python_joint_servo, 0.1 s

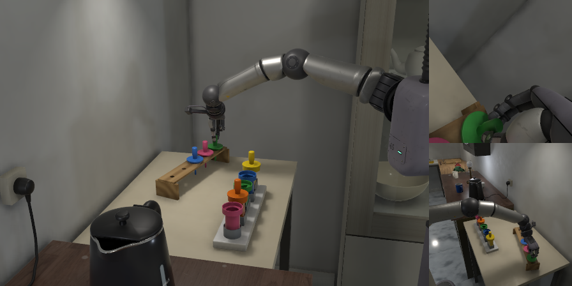R joints 112 39 3 48 118 61 -80, 507 -563 100, 0 0 -100, -26 -97 0, 13, tips 12 25 105, 20 51 106, 5 51 105, -8 34 56. Torso joints 826. Base. Camera 651 1008 658, -8 -94 -34, -100 10 -2
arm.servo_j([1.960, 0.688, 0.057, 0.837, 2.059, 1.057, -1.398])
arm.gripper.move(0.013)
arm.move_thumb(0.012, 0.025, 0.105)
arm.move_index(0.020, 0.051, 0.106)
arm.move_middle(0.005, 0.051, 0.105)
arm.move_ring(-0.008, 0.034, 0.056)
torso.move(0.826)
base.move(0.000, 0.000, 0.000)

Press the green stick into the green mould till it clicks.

arm.servo_j([1.957, 0.687, 0.058, 0.835, 2.060, 1.056, -1.399])
arm.gripper.move(0.000)
arm.move_thumb(0.012, 0.027, 0.104)
arm.move_index(0.020, 0.051, 0.105)
arm.move_middle(0.005, 0.051, 0.104)
